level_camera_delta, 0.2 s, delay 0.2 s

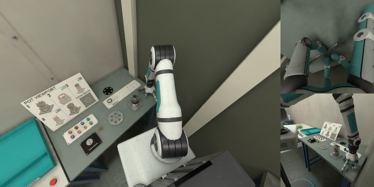R 93 884 649, 6 100 8, 59 -10 80, 22, tips 0 -19 132, 111 -36 131, 11 15 132, -11 15 132, -113 -37 129. Camera 885, 0 80 60, 100 0 0

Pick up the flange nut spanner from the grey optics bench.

R500503499500500500499t500500501i503500496m500500501r500500501l497500497
